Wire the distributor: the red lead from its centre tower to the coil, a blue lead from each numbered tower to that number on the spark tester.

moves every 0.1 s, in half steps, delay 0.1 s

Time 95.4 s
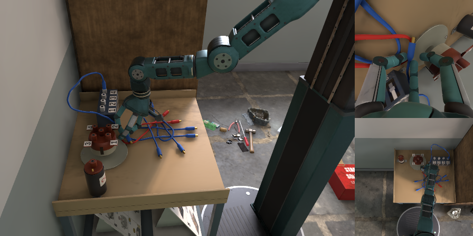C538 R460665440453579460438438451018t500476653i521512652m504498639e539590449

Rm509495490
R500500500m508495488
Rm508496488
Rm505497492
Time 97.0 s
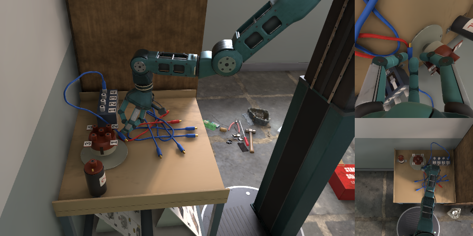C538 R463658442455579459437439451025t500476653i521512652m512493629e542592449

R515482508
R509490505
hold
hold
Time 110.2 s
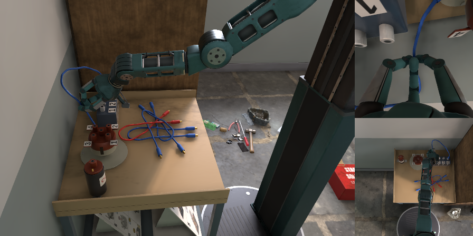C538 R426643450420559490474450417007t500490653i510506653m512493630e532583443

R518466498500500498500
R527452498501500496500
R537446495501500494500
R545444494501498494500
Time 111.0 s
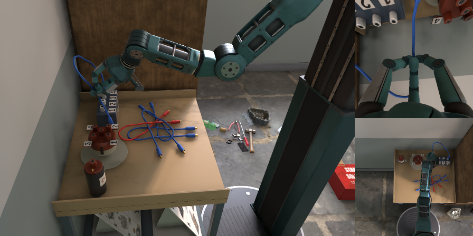C538 R440625449424564490472453416007t500490653i510506653m512493630e543593442

R552488533501492492500
R540502546501492492500
R527514552499492492500
R509528554499492494500
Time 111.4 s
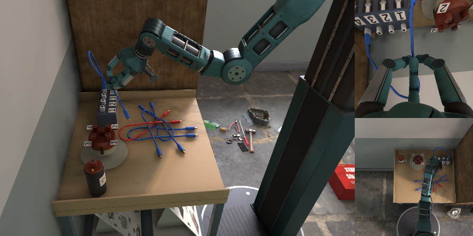C538 R451623455429569487473456415007t500490653i510506653m512493630e549597445

R495540550501494496500
R486548541500494498500
R484552530500494498500
R483548518
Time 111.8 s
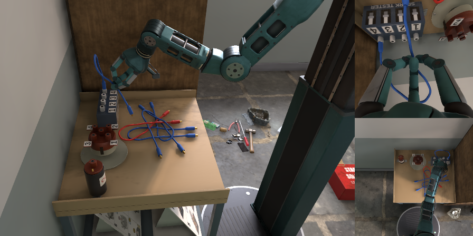C538 R451630465432571483476456413007t500490653i510506653m512493630e550597450

R483542508500496500500
R488530502
R494520501
R498510500
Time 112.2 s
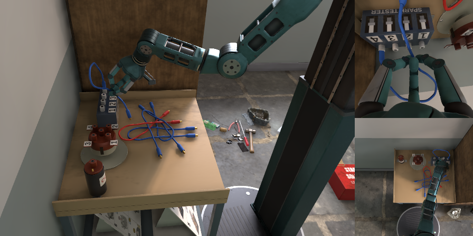C538 R448639467433572481478456413007t500490653i511506654m512493630e548596452

hold
hold
hold
Rt500487499i510506499
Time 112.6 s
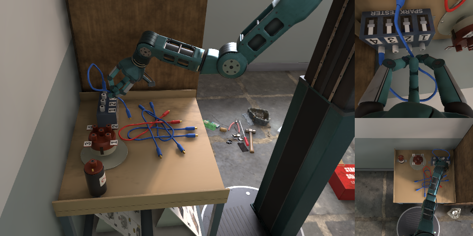C538 R448640467433572481478456413007t500490653i511506654m512493630e547596452

hold
hold
hold
hold
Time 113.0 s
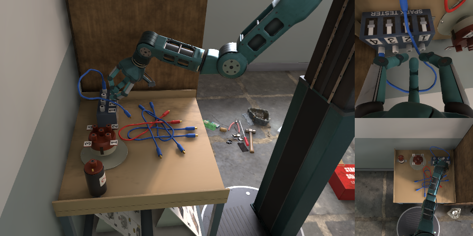C538 R448640467433572481478456413023t500477652i520511653m512493630e547596452

hold
hold
hold
hold
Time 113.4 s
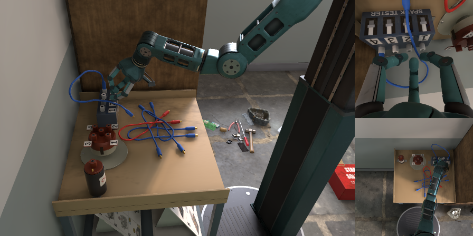C538 R448640467433572481478456413024t500477652i521512653m512493630e547596452

hold
hold
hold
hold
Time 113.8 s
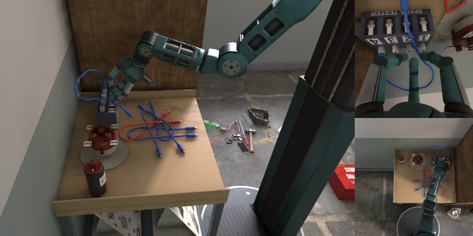C538 R448640467433572481478456413024t500477652i521512653m512493630e547596452

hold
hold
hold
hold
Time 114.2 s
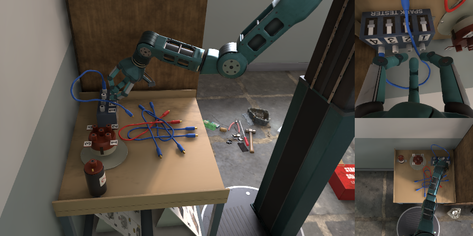C538 R448640467433572481478456413024t500477652i521512653m512493630e547596452

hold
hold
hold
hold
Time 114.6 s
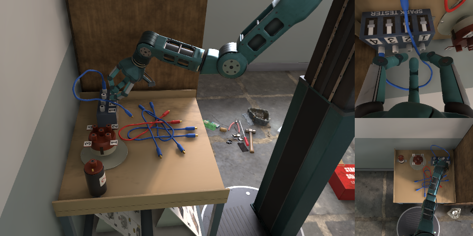C538 R448640467433572481478456413024t500477652i521512653m512493630e547596452

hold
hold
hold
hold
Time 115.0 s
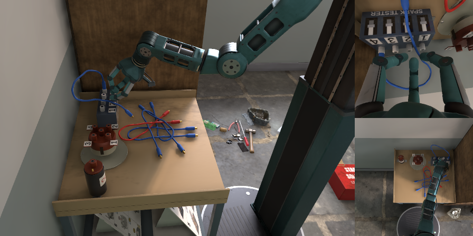C538 R448640467433572481478456413024t500477652i521512653m512493630e547596452

R504498501
R508498503502500498500
R518506504507502493500
R526516504514502486500
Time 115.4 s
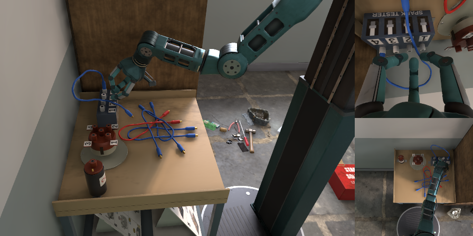C538 R449640468434572482478457412024t500477652i521512653m512493630e548596452

R536534503521504479500
R542546504528504475500
R540552503528506475500
R534550501525504477500
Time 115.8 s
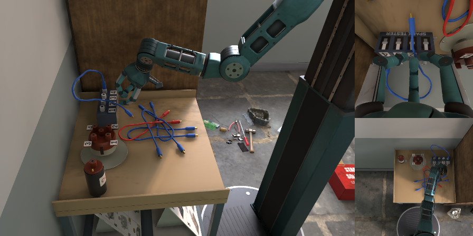C538 R457648469445583496470475408024t500477652i521512653m512493630e549597449

R522538501521502483500
R514524502514502490500
R506510501
hold
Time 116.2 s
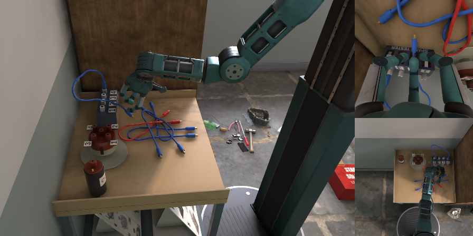C538 R461655469454588507467490406024t500477652i521512653m512493630e548596446

hold
hold
R500506502499500506500
R500514502496502516500
R501526504493504523500
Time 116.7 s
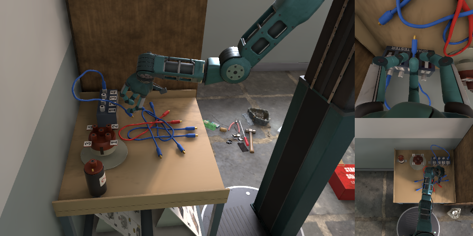C538 R461656470452587507467489406024t500477652i521512653m512493630e548597446

R501530506490504527500
R501532506493502521500
R500528502496502512500
R498522500
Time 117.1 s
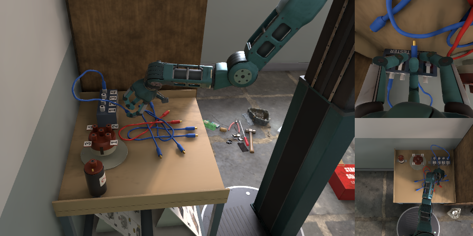C538 R461661471439579504467479408024t500477652i521512653m512493630e555600447

R496514499
hold
hold
hold
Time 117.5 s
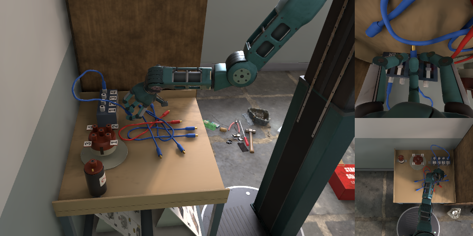C538 R461664470438578504467479408024t500477652i521512653m512493630e555600447

R500500500
hold
R500498500
R502496500
R504496501
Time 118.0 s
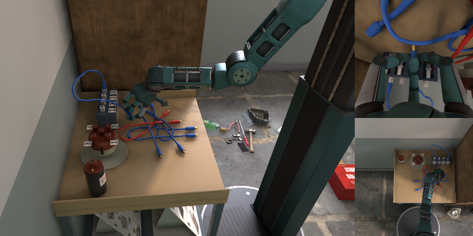C538 R461664471438578504467479408024t500477652i521512653m512493630e554600447

hold
hold
hold
Rt500510501i491495500
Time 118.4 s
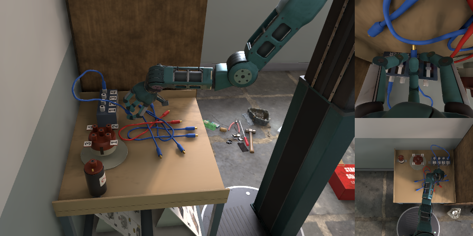C538 R461663471438578504467479408024t500477652i521512653m512493630e555600447

Rt500511500i476486488
Ri475485486
Rt500506499i475486481
Rt500512496i476486479
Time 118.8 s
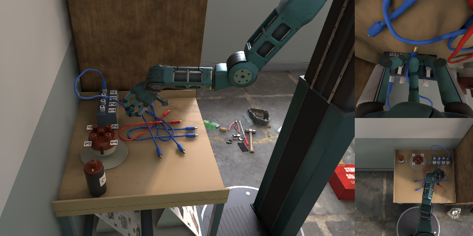C538 R461663471438579504467479408010t500480655i506503647m512493630e555600447

Rt500520493i477487478
Rt500528487i478487477
Rt500535481i478488477
Rt500539476
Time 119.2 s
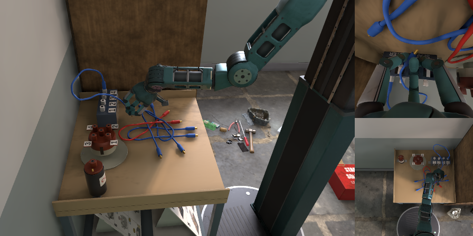C538 R461663471438579504467479408007t500479657i501500644m512493629e555600447

Rt500541475
hold
Rt500511493
Rt500515491
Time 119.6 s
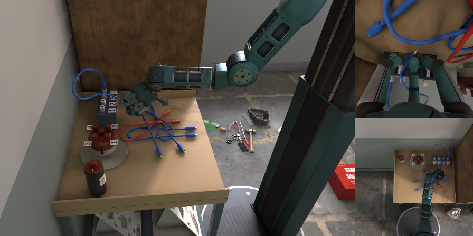C538 R461663471438578504467479408006t500481657i501500643m512493629e555600447

hold
Rt500498496i503502503m498501503
Rt500478497i520511508
hold
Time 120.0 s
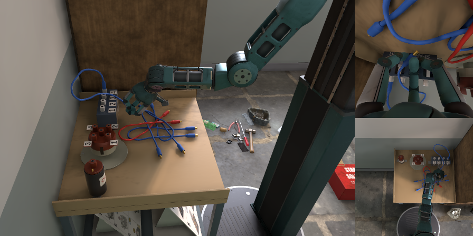C538 R461663471438578504467479408010t500476654i500500643m514492627e555600447

Rt500483499i517510505
Ri508504503
Ri503502503
Ri500500502
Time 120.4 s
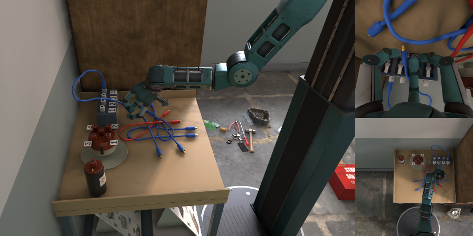C538 R461663471438578504467479408036t500456652i519511650m512493630e555600447

hold
Ri499500501
hold
hold
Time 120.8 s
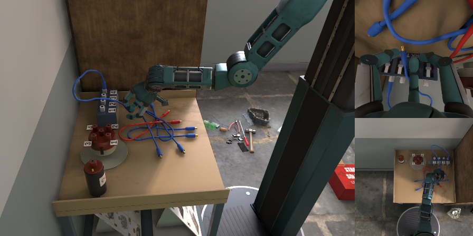C538 R461663471438578504467479408036t500456652i519511652m512493630e555600447

hold
hold
hold
hold
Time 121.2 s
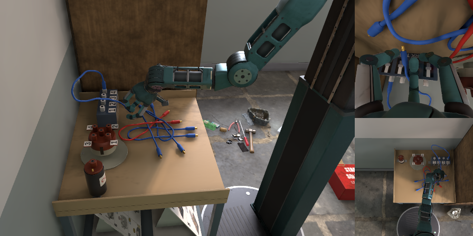C538 R461663471438578504467479408036t500456652i519511653m512493630e555600447

hold
hold
R499498504502498500500
R499498510504496501500
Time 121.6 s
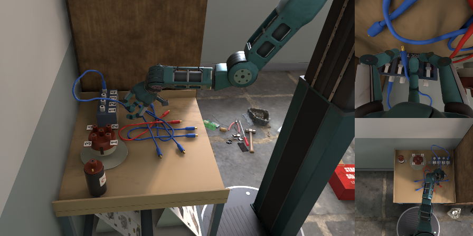C538 R461663471438578504467479408036t500456652i519511653m512493630e555600447

R498496518508494499500
R497496522510494499500
R497496520508494499500
R498498514506496499500
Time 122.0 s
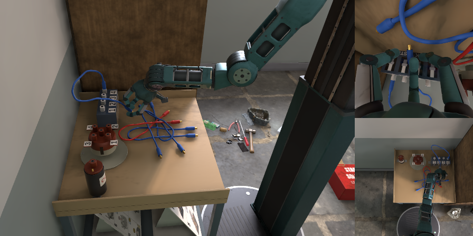C538 R460662474438578506471484406036t500456652i519511653m512493630e555600448

R499498508
hold
hold
hold
Rt500522499i502501500
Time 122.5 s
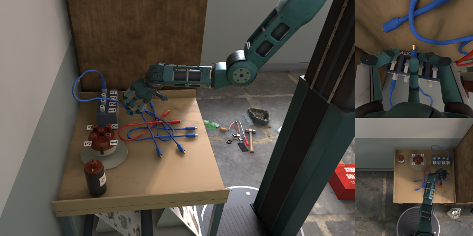C538 R460662476438579507472486405036t500456652i519511653m512493630e555600448

Rt500521500
hold
hold
Rt500501500
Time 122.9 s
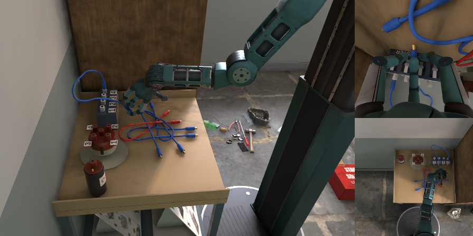C538 R460662476438579507472486405024t500476652i520512653m512493630e555600448

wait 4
Rt500513500i485491498
hold
hold
Rt500507499i490494497
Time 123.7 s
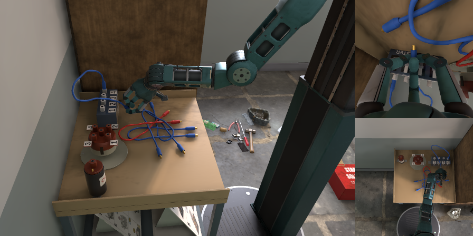C538 R460662476438579507472486405012t500485654i512507653m512493630e555600448

Rt500511497i484491494
Rt500515494i482489492
Rt500518492
Rt500521489
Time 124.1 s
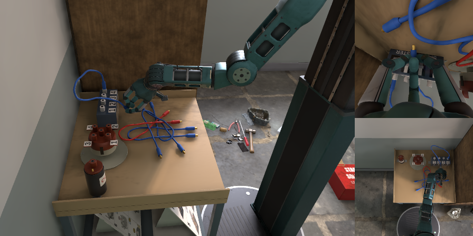C538 R460662476438579507472486405010t500486655i511506655m512493630e555600448

Rt500522486
hold
hold
hold
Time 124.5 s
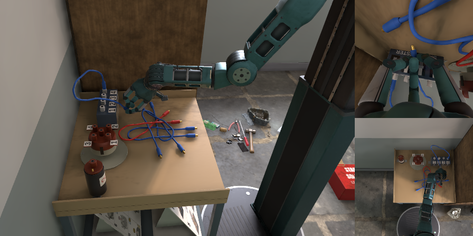C538 R460662476438578507472486405008t500492651i513508657m512493630e555600448

Rt500496502
Rt500494503
Rt500492504
R500498500t500498502
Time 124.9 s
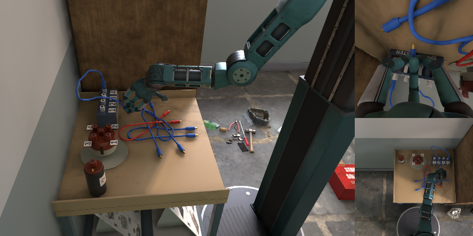C538 R460662476438579507472486405003t500487654i502501651m512493630e555600448

R500492500t500502499
R502482498500500502500t500505498
R503468494499502504500
R502452488497504510500t500504498
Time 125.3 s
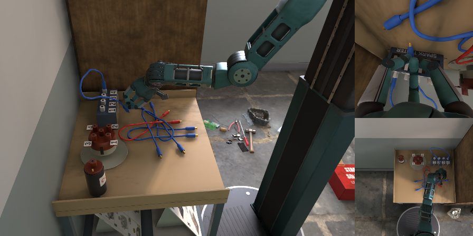C538 R461660475438578507472486405003t500486654i498499649m512493629e556601448

R499438480492506517500
R497428465489508525500
R491424450486510530500
R485428435481512536500
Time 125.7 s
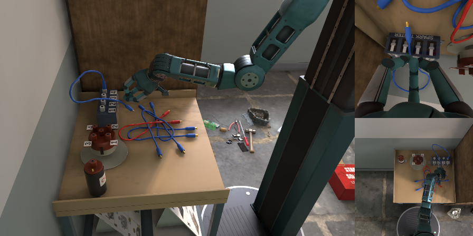C538 R460646470428569506469476408003t500487654i498499649m512493629e561603447

R478440422479512537500
R474452412477512535500
R469466403477510533500
R467476401478510529500
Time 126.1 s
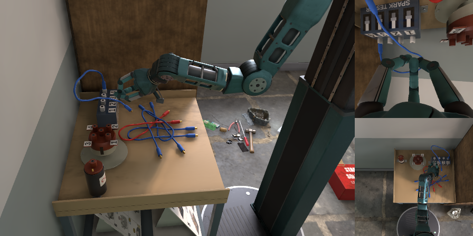C538 R455634454414550504470455416003t500487654i498499649m512493629e565605442

R465488402480510526500
R466498411481508522500
R468506425483506518500
R475510446488504513500
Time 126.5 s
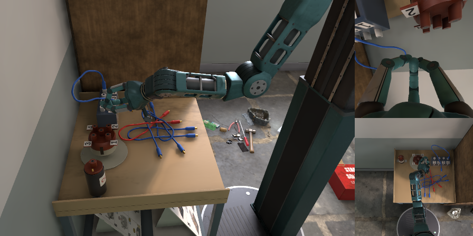C538 R448632435406535504474439425003t500487654i498499649m512493629e561603436

R481512465493502507500
R488514482495500503500
R493510493
R496506499
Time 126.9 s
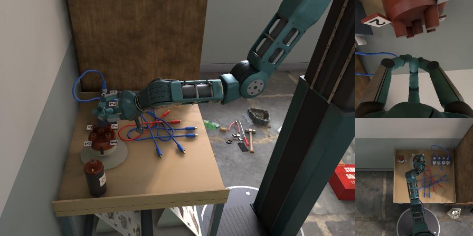C538 R444634428405530504476435428003t500487654i498499649m512493629e558601433

hold
hold
hold
Rt500490499i515508502
hold
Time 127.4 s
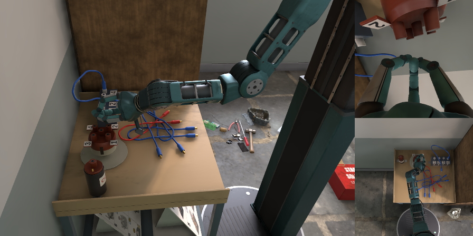C538 R444635428405530504476435428003t500487654i498499649m512493629e557601433

Ri516509503
Ri514508503
hold
hold
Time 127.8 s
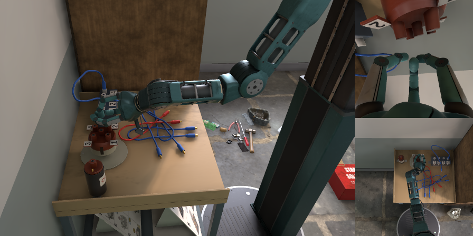C538 R444635428405530504476435428019t500477653i515508651m512493630e557601433

hold
hold
hold
R504498501
R510496501
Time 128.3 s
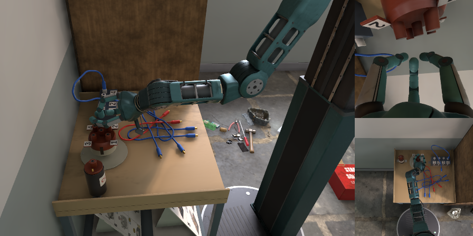C538 R444635428405530504476435428023t500477653i520512653m512493630e557601433

R520492503502500498500
R527488508505500497500
R532486520509502493500
R533486537514502486500
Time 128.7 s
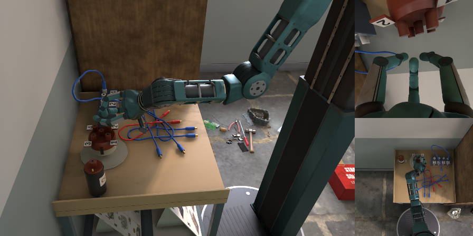C538 R447633429405532504476436427024t500477653i520512653m512493630e560602433

R533492557521504479500
R528500573526504473500
R525512584529504466500
R522522590529506462500
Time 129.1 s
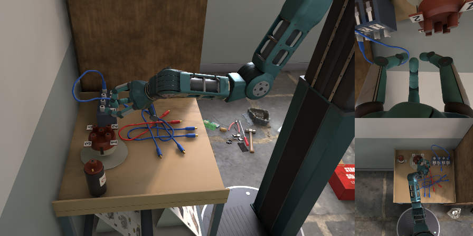C538 R454632439410543511466450420024t500477653i520512653m512493630e563603436

R520534592529506462500
R520546588527506461500
R519554583523506463500
R516556575519506464500
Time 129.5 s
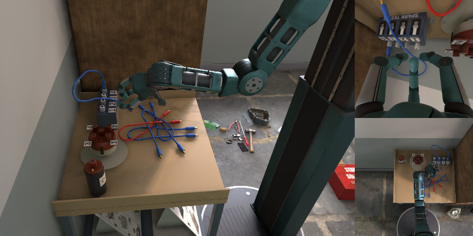C538 R459639458426562524454478414024t500477653i520512653m512493630e559602439

R514550562516504470500
R512540548513504476500
R508530533508502485500
R504518519505502491500
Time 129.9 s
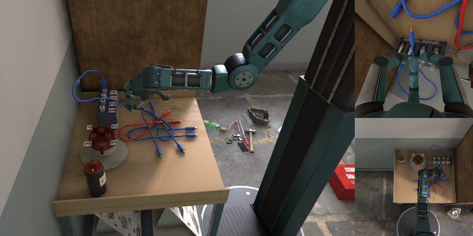C538 R462650472441573534449499414024t500477653i520512653m512493630e552599441

R503510508
hold
hold
hold
